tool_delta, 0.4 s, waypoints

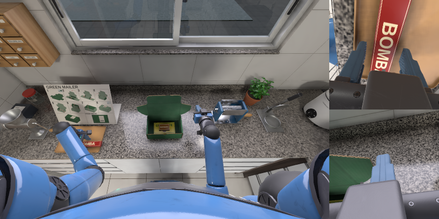R 204 647 456, -8 37 92, 100 2 8, 0. L -515 819 289, 5 100 0, -3 0 100, 56. Base. Head -1 56. Camera 850, 0 82 57, 100 0 0

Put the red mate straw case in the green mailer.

R500500500500500500501 L500500509500500500460 B500500500
